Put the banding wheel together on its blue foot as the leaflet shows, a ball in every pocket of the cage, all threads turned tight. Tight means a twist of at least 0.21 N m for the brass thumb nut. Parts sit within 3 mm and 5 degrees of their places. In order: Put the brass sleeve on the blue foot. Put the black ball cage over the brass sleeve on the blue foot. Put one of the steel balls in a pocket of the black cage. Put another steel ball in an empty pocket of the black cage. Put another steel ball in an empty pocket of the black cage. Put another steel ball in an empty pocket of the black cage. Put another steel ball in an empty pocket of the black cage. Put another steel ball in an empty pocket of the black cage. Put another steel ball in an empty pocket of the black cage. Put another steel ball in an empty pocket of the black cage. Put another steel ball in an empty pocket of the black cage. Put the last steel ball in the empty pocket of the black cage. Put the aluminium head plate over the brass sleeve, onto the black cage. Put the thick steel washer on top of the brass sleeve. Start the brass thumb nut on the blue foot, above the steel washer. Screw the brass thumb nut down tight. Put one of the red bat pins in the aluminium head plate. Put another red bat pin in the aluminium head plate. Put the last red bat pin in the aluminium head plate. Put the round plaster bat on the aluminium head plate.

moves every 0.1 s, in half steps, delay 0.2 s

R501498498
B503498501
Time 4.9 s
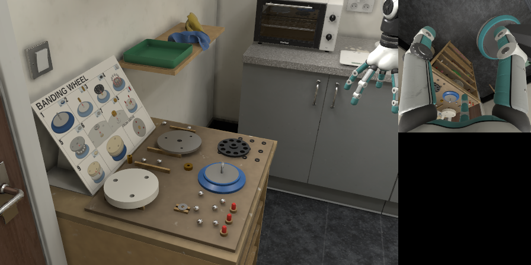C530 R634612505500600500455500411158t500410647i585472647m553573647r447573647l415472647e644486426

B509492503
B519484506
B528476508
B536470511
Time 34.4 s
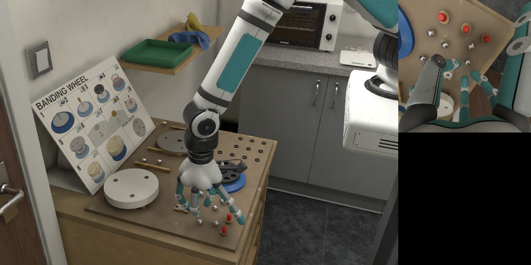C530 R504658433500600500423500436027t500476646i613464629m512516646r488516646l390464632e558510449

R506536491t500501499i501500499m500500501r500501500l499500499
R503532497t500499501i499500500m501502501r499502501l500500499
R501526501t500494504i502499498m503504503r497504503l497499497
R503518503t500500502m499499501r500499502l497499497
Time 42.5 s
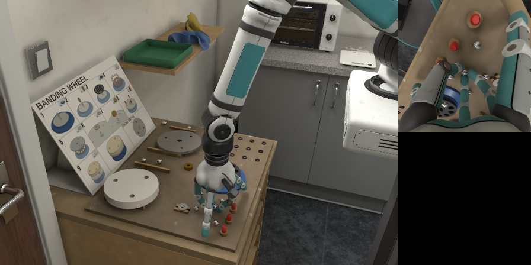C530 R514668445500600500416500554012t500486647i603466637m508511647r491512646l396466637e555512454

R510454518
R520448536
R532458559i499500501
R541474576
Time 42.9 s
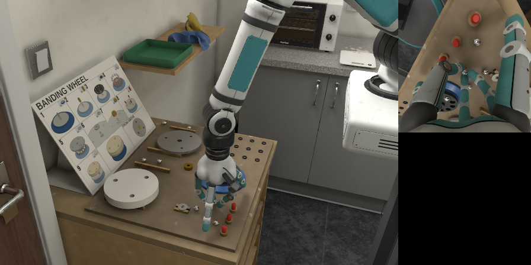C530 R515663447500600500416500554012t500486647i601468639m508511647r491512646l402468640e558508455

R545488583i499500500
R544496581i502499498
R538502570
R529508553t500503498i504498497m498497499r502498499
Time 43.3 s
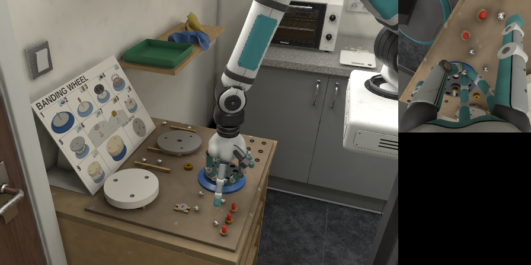C530 R523657462500600500416500554012t500486647i601468639m508511647r491512646l402468640e564501465

R516516529501500501500t500501500i502499499m499499500r501499500
R507520510t500499500i501500500m500501500r499500500
R504512501r499500500
Rm501501499r499501499
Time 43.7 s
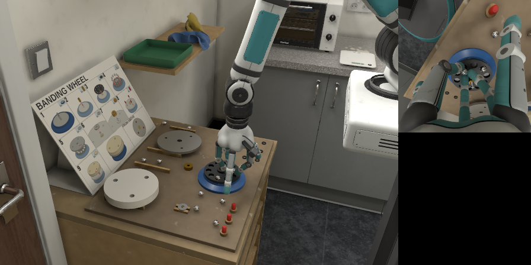C530 R529660474500600500416500554014t500485647i601467639m508512647r491513647l402468640e563501472

Rt500499500
R501498501t500497500m502503500r498503500
Rt500496499i504499497m503503500l496499498
Ri506498496r499502500l492497495
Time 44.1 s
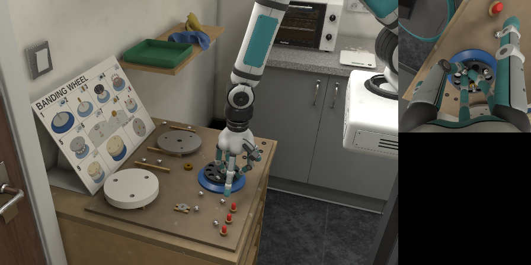C530 R529661473500600500416500554016t500484647i599468641m509513646r490513646l402468640e563502472

Rt500498500i511496492r500501500l491497493
Ri509497493l491497493
R503496500i505498496l493498494
R503484500i504499496l495499496
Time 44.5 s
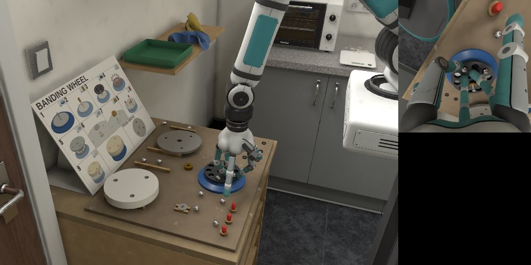C530 R529661473500600500416500554022t500481646i604466637m512515646r488515646l396466636e563502472

R501472496i504499496
R492468473500496500500
R484472445500490500500t500498500i505498496m501502500r499502500l499499499
R476482421500488500500
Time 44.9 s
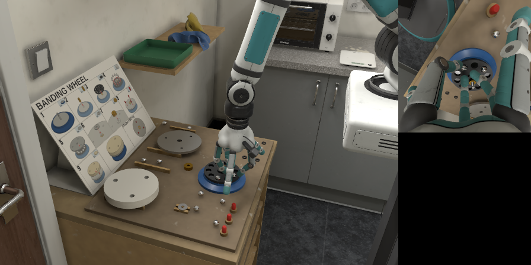C530 R529658473500600500416500554023t500480647i608465634m512515646r489516646l389464630e565500471

R473494407500488500500t500499500
R470498401497488500500
R472500403497486500500
R473502407499486501500
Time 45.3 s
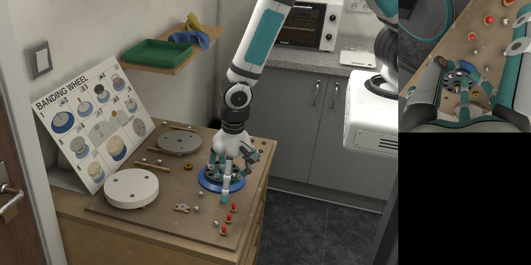C530 R523654454500600501411500546027t500478647i612464630m513517646r488517646l388463629e566500459

R476508416500488500500
R482516441500492500500
R492522470497494500500
R498516490
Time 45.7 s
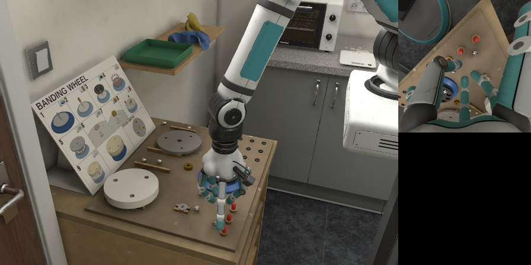C530 R517655436500600501407500538027t500479647i613463629m513517646r488517646l388463629e564503450

R501504499
hold
hold
R501502499500490500500
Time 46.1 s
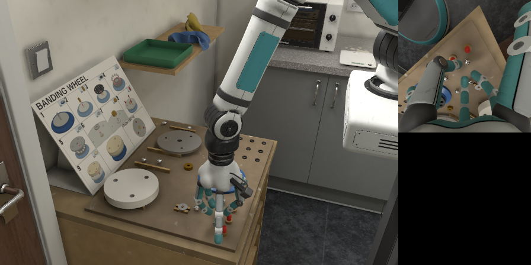C530 R516659432500600500406500535027t500479647i613463629m513517646r488517646l388463629e562506448

R499508496500482500500
R497516494500476500500
R497522494501474501500
R500530497501480501500
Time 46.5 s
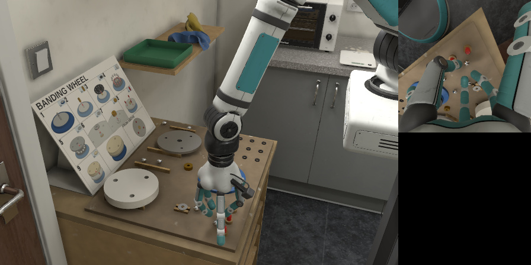C530 R515660431500600500404500527027t500479647i613463629m513517646r488517646l388463629e561508447

R501532499t500502500m499499500r501499500
R501526501499498501500t500505500m497496500r502496500
R501518501t500505500
Rt500505500m497496500r503496500
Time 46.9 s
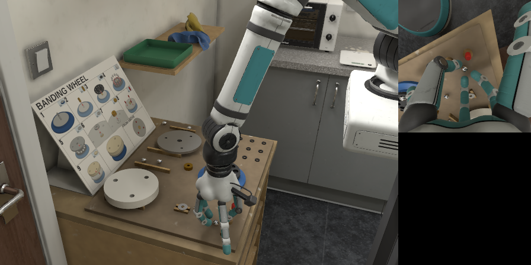C530 R515667430500600501401500515025t500480647i613463629m512517646r488517646l388463629e557513445

R503500500500500500500t500505500m497496500r503496500
Rt500505500m497496500r503496500
R501502501t500500499m497496500r501500500
Rt500502499m499499499r501498499
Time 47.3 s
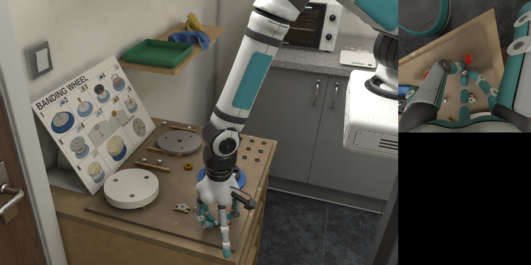C530 R515668430500600500401500515015t500485647i613463629m509513647r490513647l388463629e557514445

Rt500506497i497501503m498497497r503496497l503501503
Ri494502505m498499498r503497498l506502505
Ri494502505m498498498l506502505
Rt500505498i494502505l506502505
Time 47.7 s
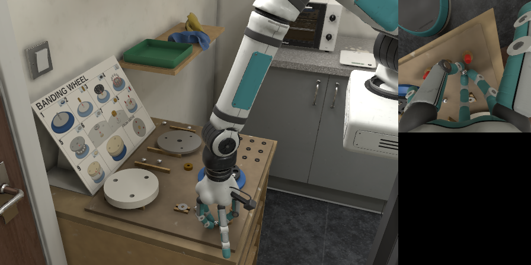C530 R515668430500600500401500515013t500486647i612464630m508511647r491512647l388463630e557514445

Ri494502505r502496498l506502505
R501498501i494502505l506502504
R501488501l505502504
R503470503i498501501l504502503
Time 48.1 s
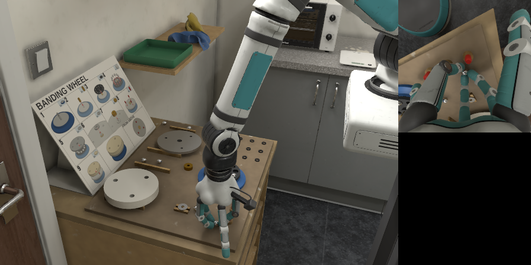C530 R515668430500600500401500515012t500487647i604466637m508511646r491512647l397466637e557514445

R503448514
R503434531
R501438557i497501501
R500452578
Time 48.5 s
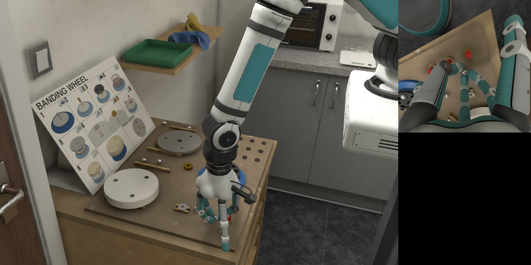C530 R515662431500600500401500515012t500487647i600468639m508511646r491512647l401468640e560509447

R500470592
R499482596
R499488596
R499494596
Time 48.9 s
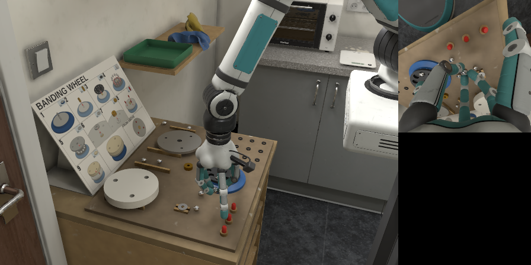C530 R514652450500600500401500515012t500487647i597469640m508511646r491512647l401468640e565500460

R502498596
R502500596
R500506592
R500514581
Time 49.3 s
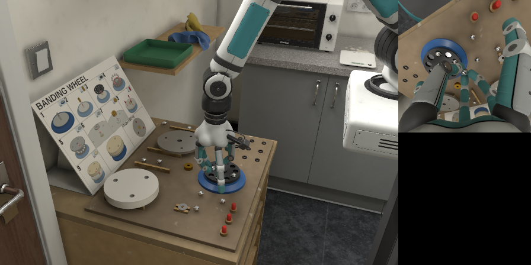C530 R514651468500600500401500515012t500487647i597469640m508511646r491512647l401468640e565500468

R501522554
R500524528
R502516510
R503504503
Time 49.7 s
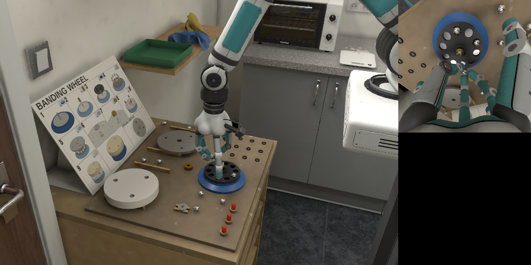C530 R513655485500600500401500515012t500487647i597469640m508511646r491512647l401468640e562503478

hold
hold
R501508501
R503518503t500504498m499498499r502497498
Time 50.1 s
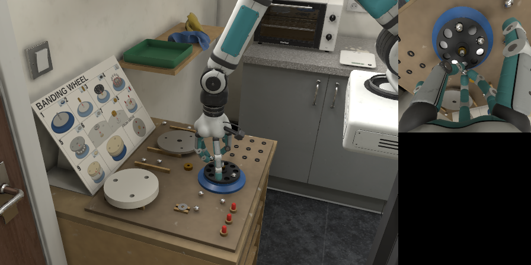C530 R513656486500600500401500515012t500487647i597469640m508511646r491512647l401468640e562504478

R504520501t500501500m500499500r501499500
R501514501t500499500m500501500r500501500
Rm500501500
Rt500499500m500501500r499501500
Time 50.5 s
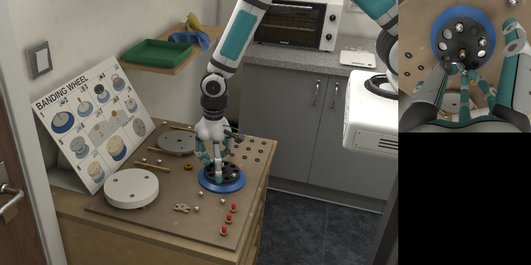C530 R513660486500600500401500515013t500486647i597469640m509512646r491513647l401468640e560506479

Rt500499500m501501500
Rt500497500m502503500r498502500
Rt500495500i507498496l494498496
Ri511496493m502502500l490497492
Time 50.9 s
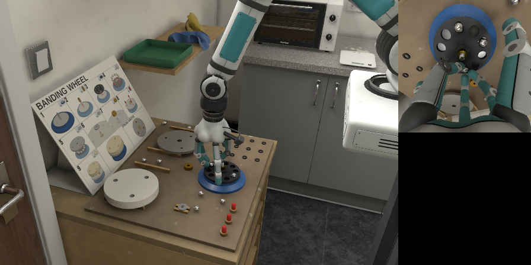C530 R513660486500600500401500515016t500485647i597469640m509513647r490514647l401468640e559507479

Rt500498499i512496492l490497492
Ri508497493l492497493
Ri505498496l495498495
R503486500i503499497l497499497
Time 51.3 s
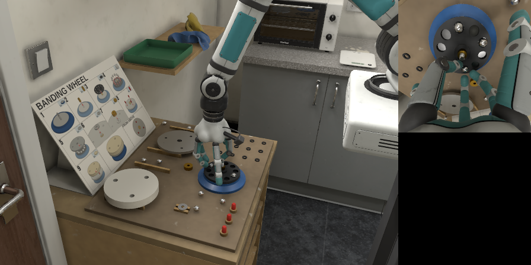C530 R513660486500600500401500515023t500480647i607465634m511515646r489516647l393466634e559507479

R503472500l498499498
R504460499500494500500
R504456496500484500500t500498500m501502500r499502499
R505466486500476500500
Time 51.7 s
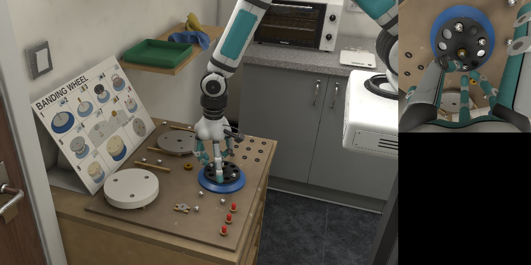C530 R513658486500600500401500515023t500480646i612464630m511515646r489516647l388464630e561505479

R508480474500470500500
R508488469500466500500
R508494466500464500500
R509496467500464500500
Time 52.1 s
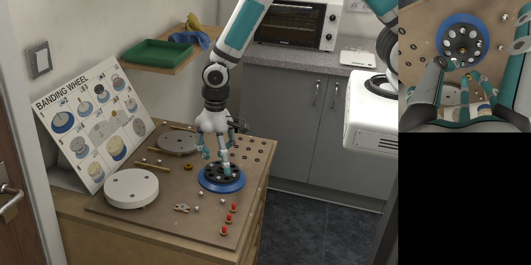C530 R514651483500600500400500498026t500479646i612464629m512517646r488517646l388463629e565500476

R511498466500466500500
R511498466499466499500
R509498464499466499500
R508498466500466500500
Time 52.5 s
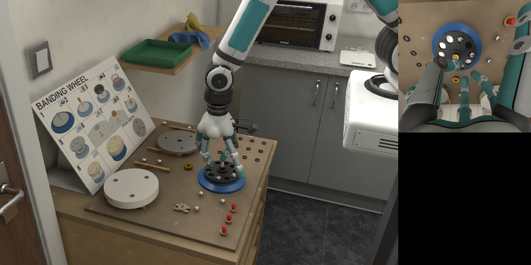C530 R516650474500600501405500468027t500478646i612464629m512517646r488518646l388463629e566499471

R509500467499466501500
R511498466499464501500
R509498467500466500500
R508500466500466500500
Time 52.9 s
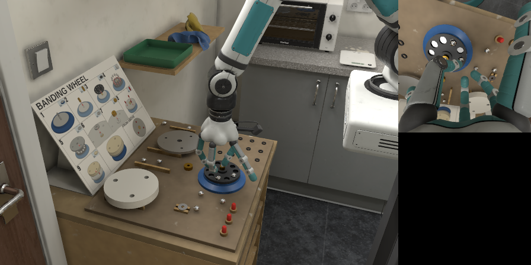C530 R517650467500600500415500447027t500478646i612464629m512517646r488518646l388463629e567498468

R509502467500466500500
R511504466500466500500
R509508467500466500500
R507514476500466500500
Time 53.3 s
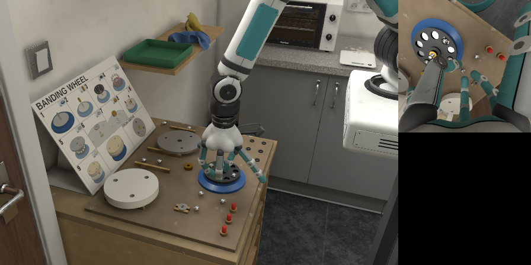C530 R519651459500600501432500427027t500478646i612464629m512517646r488518646l388463629e567498464

R505522483499470499500
R504528493497482500500
R504530499499494501500
R501518501
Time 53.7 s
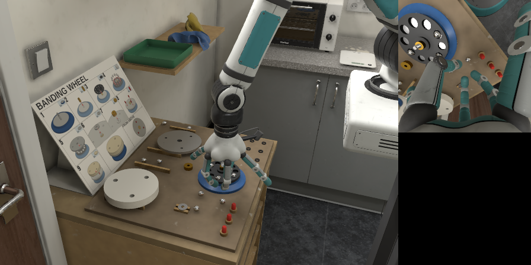C530 R520654453500600501452501412027t500478646i612464629m512517646r488518646l388463629e565500460

R501504501500500500500
hold
hold
hold
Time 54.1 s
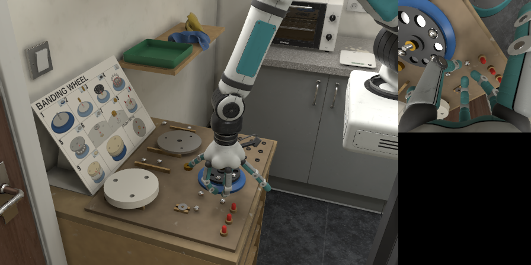C530 R520658453500600500455500411027t500478646i612464629m512517646r488518646l388463629e562503459

hold
R504514496
R507532490
R506538491
R503534497t500501500m499499500r500499500
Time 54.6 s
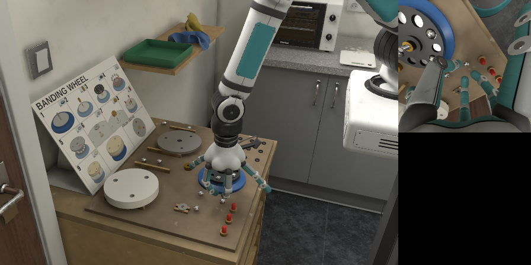C530 R520662452500600500455500411027t500478646i612464629m512517646r488518646l388463629e560506458

R501526501t500504500m497496500r502497500
R503516503
R504508501t500504500m497496500r502497500
Rt500504500m497496500r502497500
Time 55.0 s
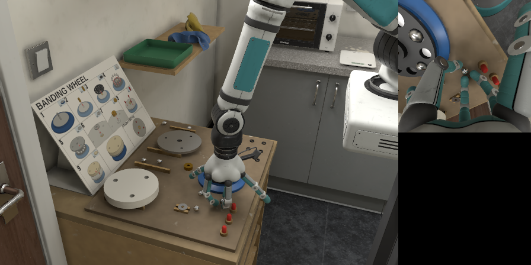C530 R520668452500600500455500411021t500481646i612464629m510514647r489516646l388463629e556510458

Rt500504500m497496500r502497500
Rt500504500m497496500r503496500
Rt500499500m501500500
Rt500501499m499499499r500499499
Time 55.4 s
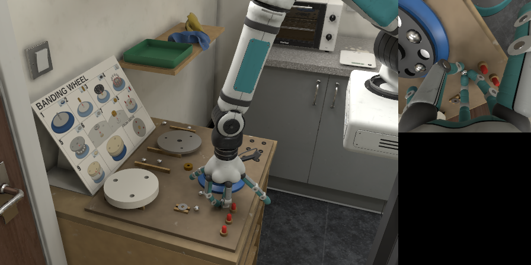C530 R520668451500600500455500411014t500485647i612464629m508511647r491513646l388463629e556510458

R503502503t500505498i498501502m497496498r502498498l502501502
Rt500506498i495502505r501498498l504502504
Rt500505498i494502505l505502505
Ri494502505l506502505
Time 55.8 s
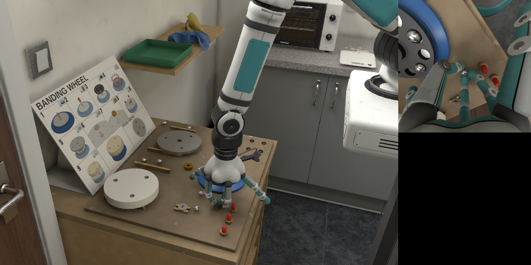C530 R520668452500600500455500411012t500485647i612464630m508511647r491512646l388464630e556510458

R501500501i494502504l506502505
R503488503i494502505l506502505
R504472504500498500500i494502504l506502504
R507456515500488500500t500503498m498497498l504501503
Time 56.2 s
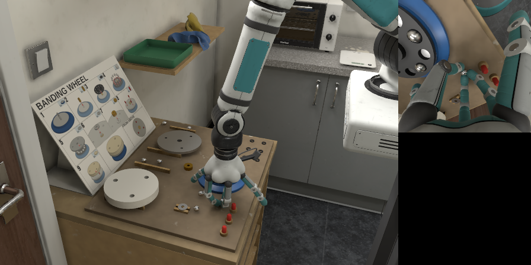C530 R520668452500600500455500411012t500486647i604466636m507511647r491512646l395466636e556510458

R509448534500476500500i499500500l501500501
R512458556500470500500l501500500
R515474570500470500500m499497498r501498499l499499499
R515490568500472500500r502498499
